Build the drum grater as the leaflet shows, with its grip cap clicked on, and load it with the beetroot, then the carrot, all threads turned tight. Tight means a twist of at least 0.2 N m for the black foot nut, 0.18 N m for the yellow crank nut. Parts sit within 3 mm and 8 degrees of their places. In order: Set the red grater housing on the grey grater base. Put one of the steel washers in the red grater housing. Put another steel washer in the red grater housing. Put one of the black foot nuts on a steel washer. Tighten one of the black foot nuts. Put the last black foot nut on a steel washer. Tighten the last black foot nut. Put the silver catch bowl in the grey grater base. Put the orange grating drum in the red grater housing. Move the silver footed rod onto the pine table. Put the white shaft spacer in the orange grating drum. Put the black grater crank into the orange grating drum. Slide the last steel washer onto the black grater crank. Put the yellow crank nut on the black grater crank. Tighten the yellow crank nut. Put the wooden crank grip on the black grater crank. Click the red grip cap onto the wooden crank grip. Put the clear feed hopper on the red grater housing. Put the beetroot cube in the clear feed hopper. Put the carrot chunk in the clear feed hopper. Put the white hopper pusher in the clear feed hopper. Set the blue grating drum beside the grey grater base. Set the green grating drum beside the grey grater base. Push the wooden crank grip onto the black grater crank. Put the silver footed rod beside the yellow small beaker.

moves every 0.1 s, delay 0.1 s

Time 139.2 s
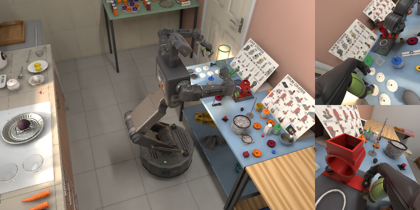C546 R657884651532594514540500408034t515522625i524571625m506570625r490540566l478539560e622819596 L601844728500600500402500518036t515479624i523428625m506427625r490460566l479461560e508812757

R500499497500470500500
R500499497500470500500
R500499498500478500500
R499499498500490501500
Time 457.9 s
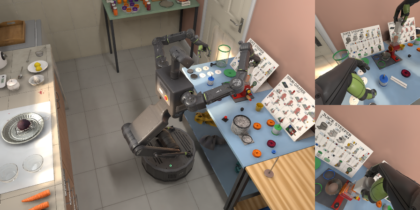C546 R674815656500600499596501529031t514523624i523569625m506569625r490543556l478542551e629798581 L595835715513587453403501475061t515491625i524415626m506415625r490460566l479461559e497825745

R501507496
R500507497
R500510499
R500512499
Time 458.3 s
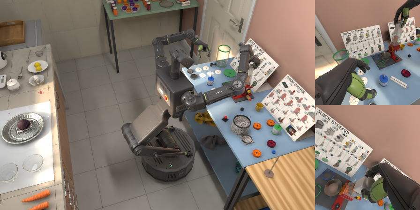C546 R674818655500600501596500527031t514523624i523569625m506569625r490543556l478542551e631801579 L595835715513587453403501475061t515491625i524415626m506415625r490460566l479461559e497825745

R499511498
R499507498
hold
hold
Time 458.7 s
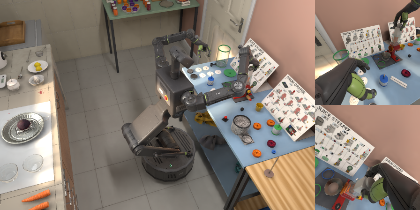C546 R674823655500600501596500527031t514523624i523569625m506569625r490543556l478542551e631802578 L595835715513587453403500475061t515491625i524415626m506415625r490460566l479461559e497825745

hold
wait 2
R500500498
hold
hold
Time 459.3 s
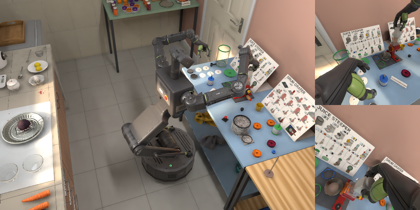C546 R674823655500600501596500527031t514523624i523569625m506569625r490543556l478542551e631803578 L595835715513587453403501475061t515491625i524415626m506415625r490460566l479461559e497825745

R500499498
hold
Rt502513497i500493498m500493498 Lt500506500i499494500m500494500
Rt500504499i500498499m500498499 Lt500508500i499492500m500492500
Rt500499500i500501500m500501500
Rt500497500i500504500m500503500
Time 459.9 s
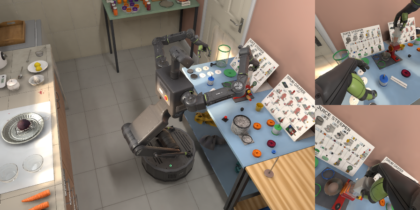C546 R674823655499600501596500527032t514522624i524569625m506569625r490543556l478542551e631803578 L595835715513587453403501475073t515497625i523409626m506409625r490460566l479461559e497825745

Rt500496500i500505500m500505500
Rt500484500i500517500m500517500r500498503l500498504
Rt500481500i500520500m500521500r500497504l500499503
Rt501485500i500516500m500516500r500500505l501498505
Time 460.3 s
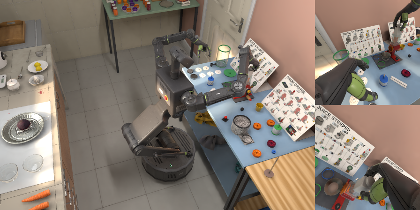C546 R674823655499600501596500527055t514512624i524581625m506581626r490542558l478541553e631803578 L595835715513587453403501475076t515499625i523407626m506408625r490460566l479461559e497825745

Rr500500503l501500503
Rr500500502l500500503
Rr500500502l500500502
Rr500500502
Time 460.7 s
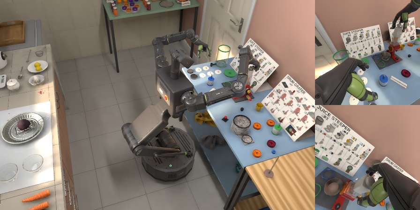C546 R674823655499600501596500527077t515501624i524593625m506593625r490541563l478540558e631803578 L595835715513587453403501475076t515499625i523407626m506408625r490460566l479461559e497825745

Rr500500502l501500501
Rr500500502l501500501
R499496499
R496481500r500500502l500499501
R495465498r500499501
R502465483500501500500r500499501
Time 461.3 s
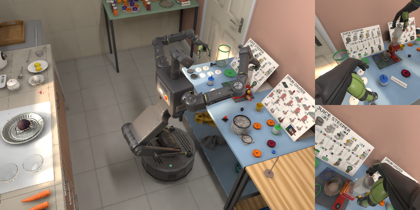C546 R673818655499600501596500527077t515501624i524593625m506593625r490541565l479539559e630799580 L595835715513587453403500475076t515499625i523407626m506408625r490460566l479461559e497825745

R511476466500502500500
R520489453500503500500
R523496448500503500500
R523500448500503500500
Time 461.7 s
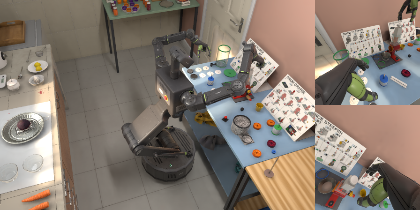C546 R679809641499600501597500524077t515501624i524593625m506593625r490540566l478539559e630797569 L595835715513587453403501475076t515499625i523407626m506408625r490460566l479461559e497825745

R522499449
R521499449500502500500
R522499448500503500500 L500500498501500500500
R522499449500503499500 L504505493504501501500
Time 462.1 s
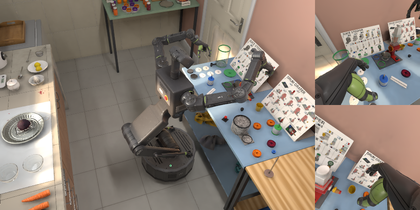C546 R689809619499600501598501520077t515501624i524593625m506593625r490540566l478539559e630800556 L595835715513587453403501475076t515499625i523407626m506408625r490460566l479461559e497825745

R523499449499503499500 L508512489507502501500
R523500449499503500500 L510515486508502501500
R522500449500503500500 L510515486508502502500
R521502450500503500500 L510515486508502502500
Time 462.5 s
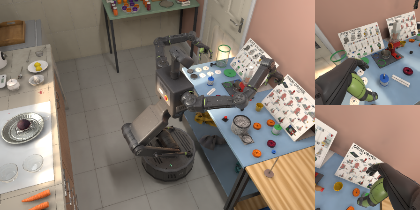C546 R700810597499600500599500516077t515501624i524593625m506593625r490540566l478539559e628802548 L599840711510592461403501477076t515499625i523407626m506408625r490460566l479461559e503825746

R521507450500503500500 L510515487509502501500
R520516453500503500500 L509515487509502501500
R518525457499503499500 L509515487508503502500
R515535465499503499500 L510516487508503502500
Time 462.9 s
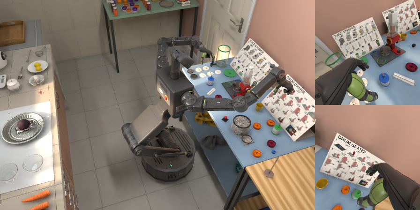C546 R709815577499600501599501512077t515501624i524593625m506593625r490540566l478539559e628806541 L603847705507596473402501481076t515499625i523407626m506408625r490460566l479461559e511825746

R511543473500503499500 L510516487508502501500
R508548481500503500500 L510515487509502501500
R505550485500503500500 L509515487509502502500
R504551488500503500500 L509515487508502502500
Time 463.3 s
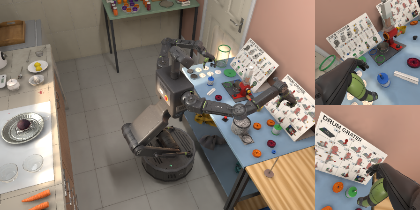C546 R715834566499600500600501507077t515501624i524593625m506593625r490540566l478539559e626816533 L608855700503599485401501485076t515499625i523407626m506408625r490460566l479461559e520826745

R504552488500503499500 L509515488508502501500
R504552489500503499500 L509515488508502501500e522498494
R503548489500502500500 L508514488508502501500
R501529494500501500500 L505508493
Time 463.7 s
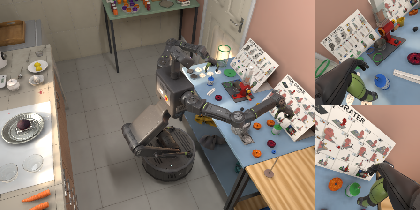C546 R717858561500600500600500503077t515501624i524593625m506593625r490540566l478539559e624825528 L612862695500600497401500488076t515499625i523407626m506408625r490460566l479461559e530826743

R499509498 L501503498502501500500
hold
L498499501500500500500
hold
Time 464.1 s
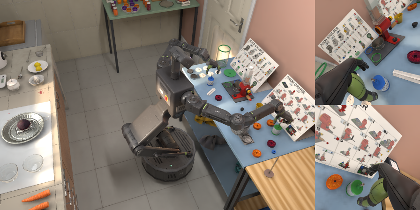C546 R717863559500600500600500503077t515501624i524593625m506593625r490540566l478539559e624826527 L613863694500600500401500489076t515499625i523407626m506408625r490460566l479461559e531826742

hold
R499498501
R499497502
hold
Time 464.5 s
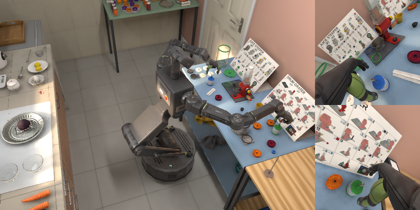C546 R718863559500600500600500502077t515501624i524593625m506593625r490540566l478539559e624826527 L613863694500600500401500489076t515499625i523407626m506408625r490460566l479461559e531826742

hold
hold
L498513499t500496500i500504500m500505500
L497527497
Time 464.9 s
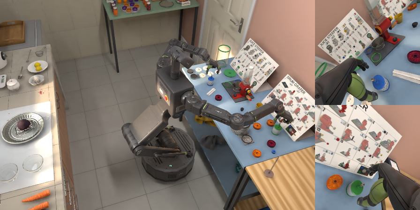C546 R718862560500600500600500503077t515501624i524593625m506593625r490540566l478539559e624826527 L613865694500600500401500489075t515498625i523408626m506408625r490460566l479461559e531827742

L497534498t500496500i500504500m500505500
L498532499t500496500i500504500m500505500
L499524500t500496500i500504500m500505500
L499516500t500496500i500504500m500505500
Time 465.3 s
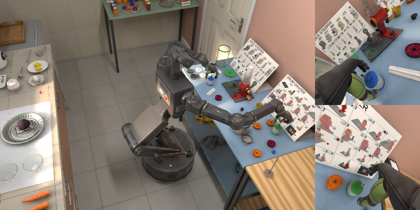C546 R718862560500600500600500503077t515501624i524593625m506593625r490540566l478539559e624826527 L612879693500600500401500489063t515493625i523414626m506416625r490460566l479461559e531833742

L499508500t500496500i500504500m500505500
Lt500496500i500504500m500505500
Lt500496500i500504500m500505500
Lt500496500i500505500m500505500
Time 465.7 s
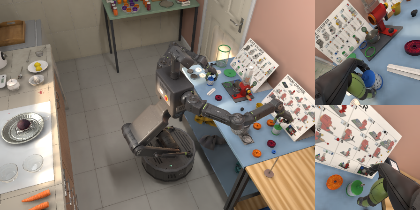C546 R718862560500600500600500503077t515501624i524593625m506593625r490540566l478539559e624826527 L613881693500600500401500489053t515488625i523419626m506422625r490460566l479461559e530835742

Lt500496500i500505500m500505500
Lt500501500i500505500m500499500
Li500505500m500499500
Lt500493499i500502499m500503499
Lt501480498i500506499m500509498r500500497l500500498
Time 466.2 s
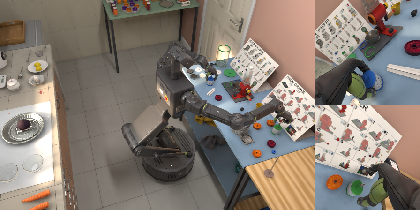C546 R718862560500600500600500503077t515501624i524593625m506593625r490540566l478539559e624826527 L612881693500600500401500489051t515489625i523424626m506422625r490460566l479461559e531835742

Lt502470494i499511497m500514496
Lt502471494i499514498m500514496r500500497l500500497
Lt502471493i498516497m499516496r500500497
L499499501r500500497l501500498
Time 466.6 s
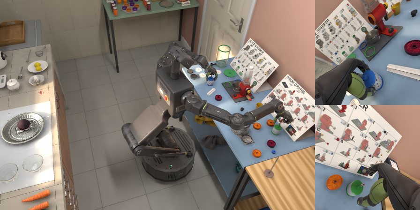C546 R718862560500600500600500503077t515501624i524593625m506593625r490540566l478539559e624826527 L612881693500600500401500489046t516485624i524423625m506424625r490460563l479460557e531835742

Lr500500497l501499498
L498499501t502471493r500500497l500499498
hold
Lr500499497l500500498
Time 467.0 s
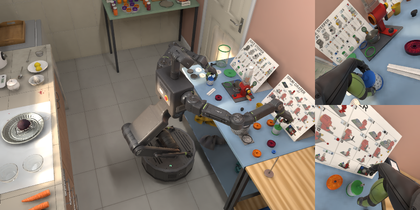C546 R718862560500600500600500503077t515501624i524593625m506593625r490540566l478539559e624826527 L612881693500600500401500489046t516485624i523424625m505425625r490460559l479460554e530835742

hold
L500491501l500499498
L502476501e503487500
L510465501t501471493m501515495r499499499e510481498
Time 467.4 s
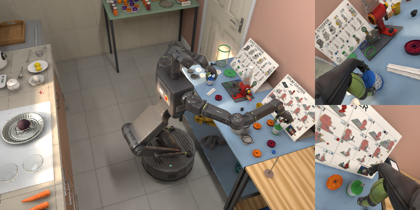C546 R718862560500600500600500503077t515501624i524593625m506593625r490540566l478539559e624826527 L613879693500600500401500489046t516485624i523424625m505425625r491459557l479459552e531832742

L522462501
L534470501500501500500
L544482502
R499499501 L549493502500501499500
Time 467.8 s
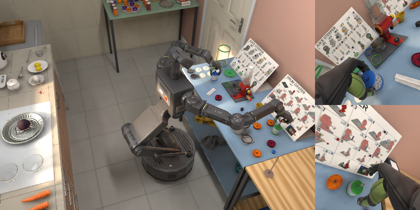C546 R718862560500600500600500502077t515501624i524593625m506593625r490540566l478539559e624826527 L624865694499600500401499490046t515485624i524424625m506425625r490458556l478458551e542827738

L550497503500501499500
L550499503500501499500e536498476
L550499503500501499500e536497473
L550499502500501499500e535497470
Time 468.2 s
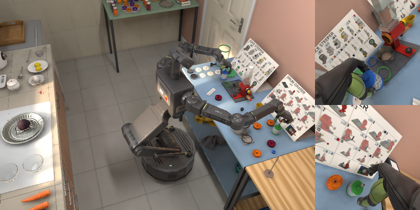C546 R718863560500600500600500503077t515501624i524593625m506593625r490540566l478539559e624826527 L646864695499600500400499491046t515485624i524424625m506425625r490458556l478458551e557826728

L551501503500501499500
L548509503
L543522503501501499500
L531521502
